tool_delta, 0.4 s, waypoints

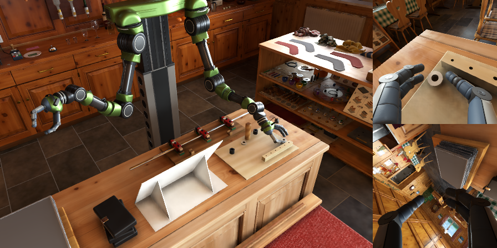R -647 683 983, -20 42 -89, 60 77 22, 41, tips 0 -30 145, 12 29 147, -12 29 147. L 500 1066 1312, 80 57 -20, -39 22 -89, 41, tips 0 30 145, 12 -29 146, -12 -29 146. Base. Camera 1967, -3 58 81, 100 6 0

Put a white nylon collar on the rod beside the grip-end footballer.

R500500500500500500499t500500501i500500501m500500501 L496501503500500500490t500495500i500506500m500506500 B500500500
